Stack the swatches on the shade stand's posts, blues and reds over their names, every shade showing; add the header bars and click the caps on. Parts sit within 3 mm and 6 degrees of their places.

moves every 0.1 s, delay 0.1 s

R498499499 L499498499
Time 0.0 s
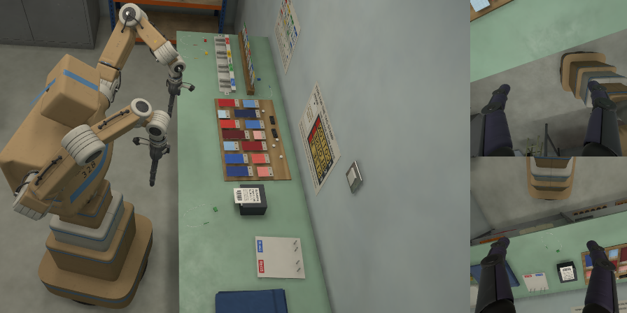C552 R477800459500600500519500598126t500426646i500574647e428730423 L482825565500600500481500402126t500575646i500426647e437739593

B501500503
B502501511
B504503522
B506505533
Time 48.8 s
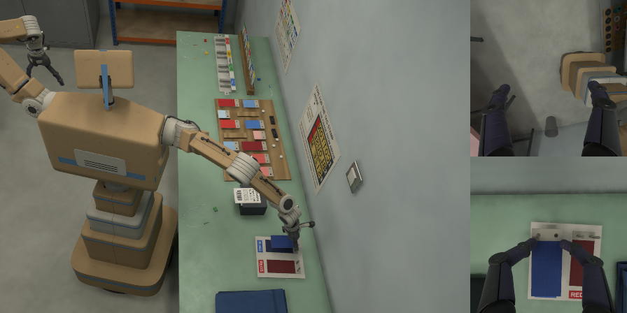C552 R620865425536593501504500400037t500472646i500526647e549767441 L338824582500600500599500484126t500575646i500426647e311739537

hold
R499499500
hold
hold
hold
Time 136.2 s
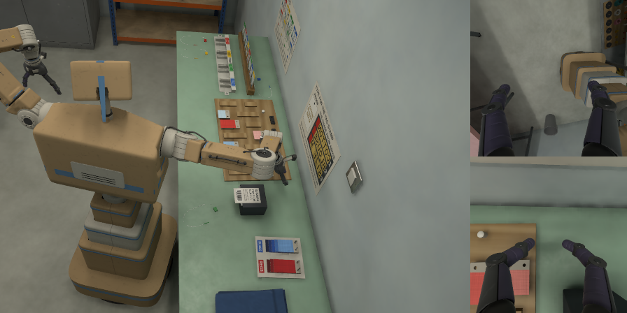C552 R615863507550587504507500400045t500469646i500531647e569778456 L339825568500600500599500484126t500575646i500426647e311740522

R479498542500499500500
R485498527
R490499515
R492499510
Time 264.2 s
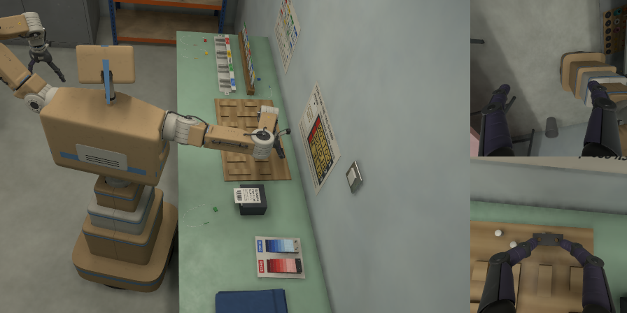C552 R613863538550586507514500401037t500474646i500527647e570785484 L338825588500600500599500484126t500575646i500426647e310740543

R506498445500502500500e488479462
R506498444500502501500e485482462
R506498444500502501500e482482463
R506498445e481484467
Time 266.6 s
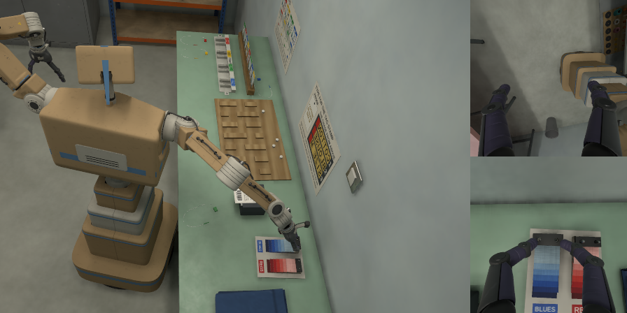C552 R622865425550587501503500400037t500474646i500527647e541772439 L338825588500600500599500484126t500575646i500426647e310740543

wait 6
R500499500
R500499499501501500500
R500500499
R499501499
R499502500
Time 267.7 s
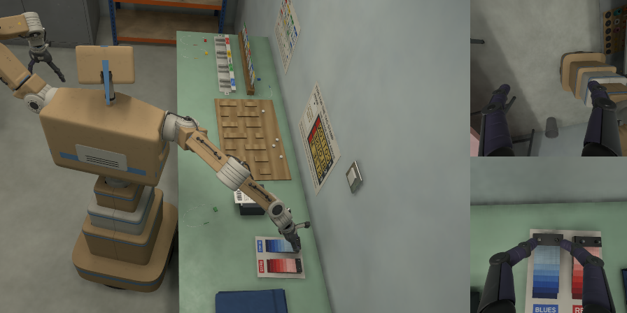C552 R622865425550587501502500400037t500474646i500527647e542772439 L338825588500600500599500484126t500575646i500426647e310740543

R499503500
R500504500
R500505500
R499504500
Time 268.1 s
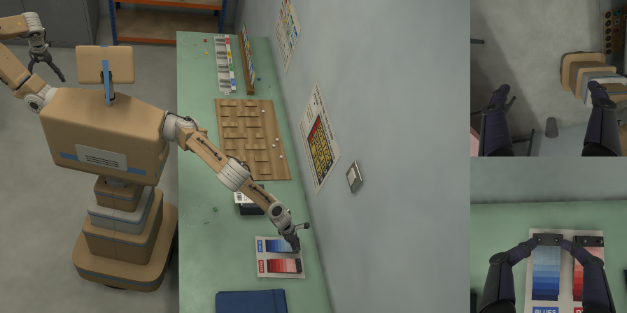C552 R622867425550587501502500400037t500474646i500527647e542774438 L338825588500600500599500484126t500575646i500426647e310740543

R499504500
R499504500
R499504500
R500503500
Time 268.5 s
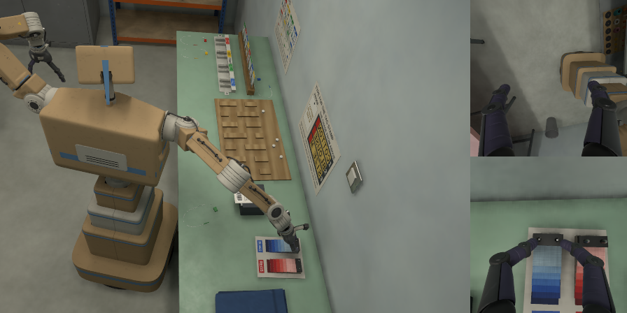C552 R622870425550587501502500400037t500474646i500527647e542775438 L338825588500600500599500484126t500575646i500426647e310740543

R500501500
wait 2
Rt500526489i500461481
Rt500517494i500474490
Rt500503499i500493498
Rt500496500i500503500
Rt500495500i500504500
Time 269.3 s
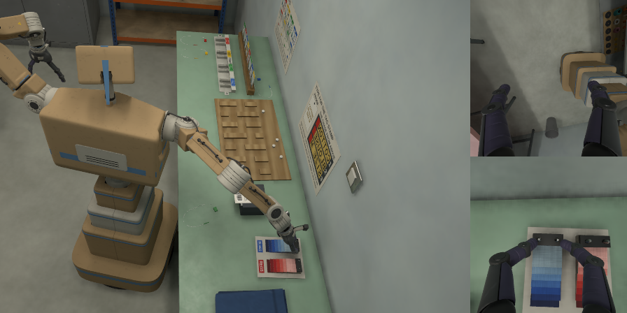C552 R622871425550587501502500400037t500473646i500527647e543776438 L338825588500600500599500484126t500575646i500426647e310740543

Rt500494500
Rt500497500i500503500
hold
R499496500t500501500
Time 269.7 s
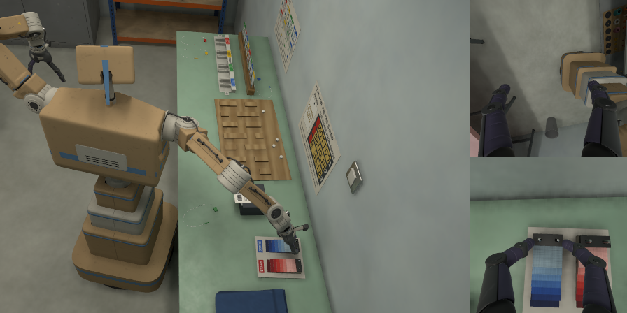C552 R622871425550587501502500400046t500468646i500530647e543776438 L338825588500600500599500484126t500575646i500426647e310740543

R499488501
R498482507500499500500
R495481520500497499500
R493485534500495499500
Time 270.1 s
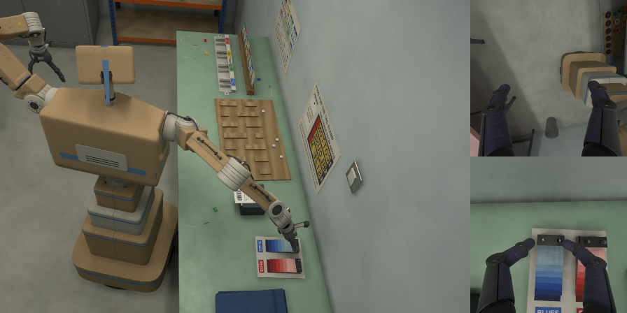C552 R622866428550586502503500400046t500469646i500531647e542773439 L338825588500600500599500484126t500575646i500426647e310740543

R491491546500494499500e502479510
R490496552501494499500
R490498554501494499500
R490499554501494499500
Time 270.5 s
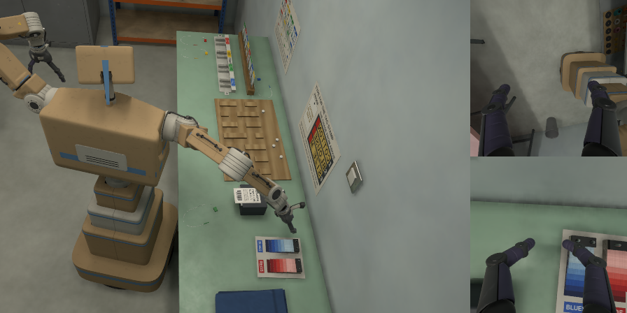C552 R619863448552585506511500401046t500469646i500531647e542764442 L338825588500600500599500484126t500575646i500426647e310740543

R490499554501494499500
R490499554501493499500
R490499554501493500500e511500512
R490499553501494499500e512503512
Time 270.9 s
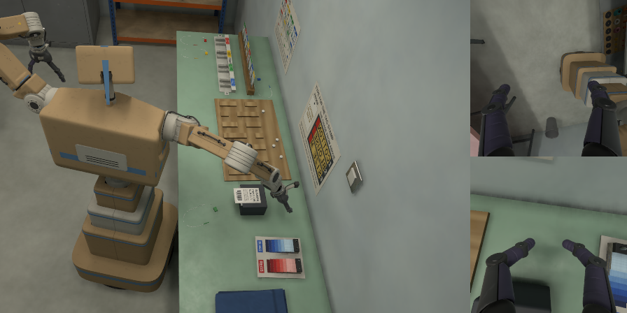C552 R616863473552585511521500402046t500469646i500531647e547760448 L338825588500600500599500484126t500575646i500426647e310740543

R490499553501494499500e513504514
R490499553501494499500
R490499554501493499500
R490498553501494499500
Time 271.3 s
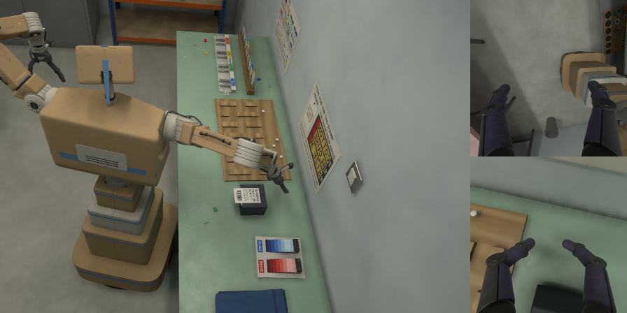C552 R613863497552584517530501404046t500469646i500531647e553762454 L338825588500600500599500484126t500575646i500426647e310740543

R490498554501494499500
R490499553501494499500e517516522
R490499553501494499500e517520524
R490498554501494499500e516521527
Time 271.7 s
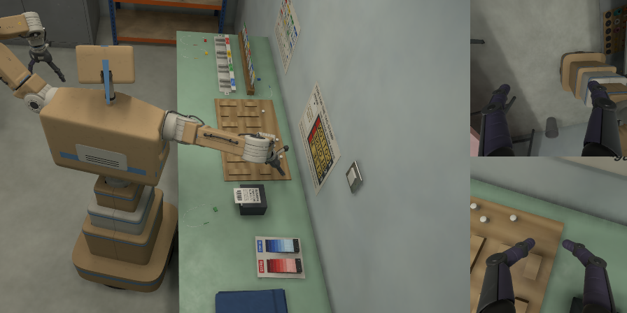C552 R610863520551583522538501408046t500469646i500531647e560767463 L338825588500600500599500484126t500575646i500426647e310740543

R490498554501493499500e515524529
R490498554501493499500
R490498554501494498500
R490499553500494498500
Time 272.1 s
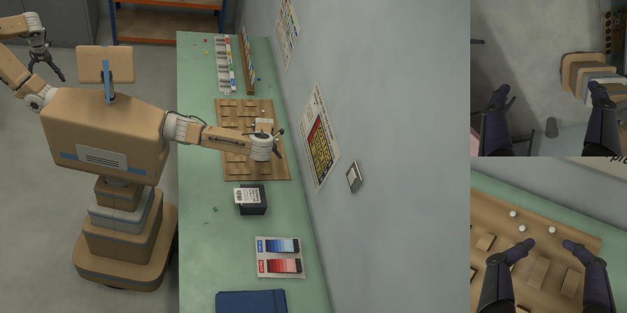C552 R607863545550582528547502412046t500469646i500531647e568777475 L338825588500600500599500484126t500575646i500426647e310741543

R490498554500494499500
R490498553501494499500
R490498553501494498500
R489498554501494498500
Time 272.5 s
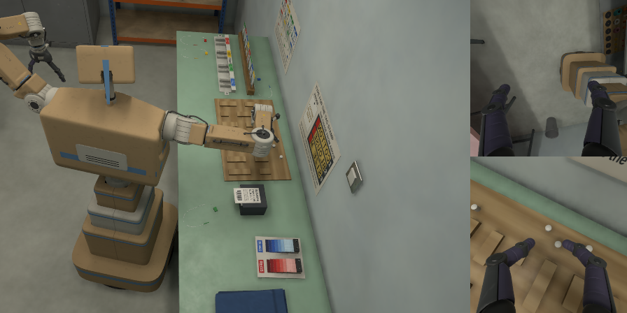C552 R604863569548581533555501417046t500469646i500531647e571790491 L338825588500600500599500484126t500575646i500426647e310741543

R489498553501494498500e492519544
R490498553501494498500
R490498553501494498500
R490500553502494499500
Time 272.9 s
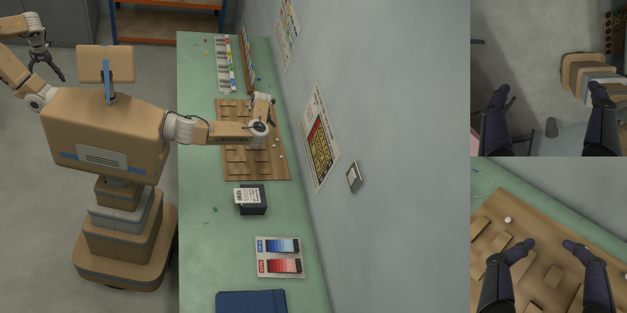C552 R601863593546581537562500422046t500469646i500531647e569799510 L338825588500600500599500484126t500575646i500426647e310740542

R490501553502494499500
R492505547501494498500
R494512536501495498500
R496516523502497498500
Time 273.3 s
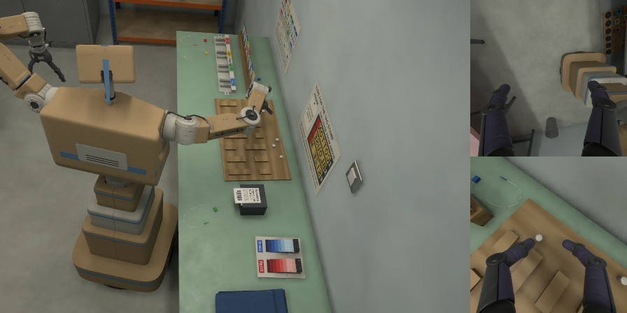C552 R598866615543580542569500428046t500469646i500531647e561803529 L338825589500600500599500484126t500575646i500426647e310740542

R499515511502498498500e490504513
R501510503
R501503499501499499500
hold
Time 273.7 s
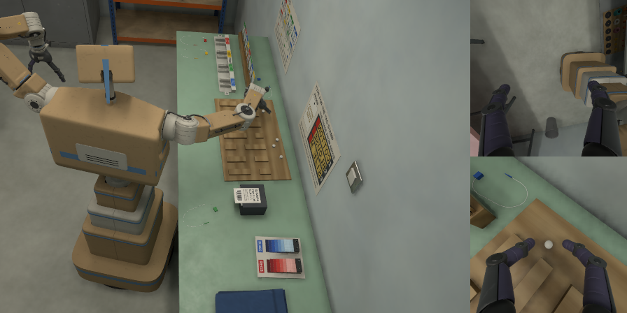C552 R598872620543579544571500430046t500469646i500531647e557805536 L338825588500600500599500484126t500575646i500426647e310740542

hold
hold
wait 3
R499499498
hold
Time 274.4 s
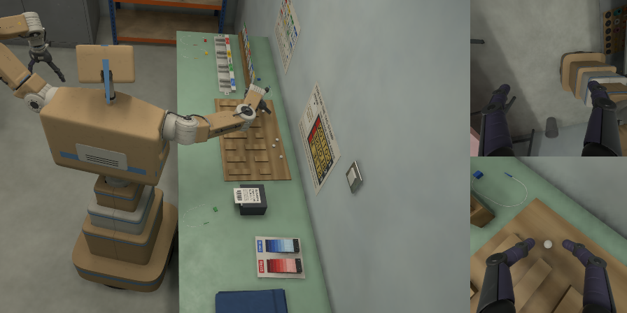C552 R598872620543579544572500430046t500469646i500531647e557805535 L338825588500600500599500484126t500575646i500426647e310740542

hold
Rt500503500i500496500
Ri500497499
Rt500510498i500485496
Rt500505500i500495500
Rt500504501i500497501
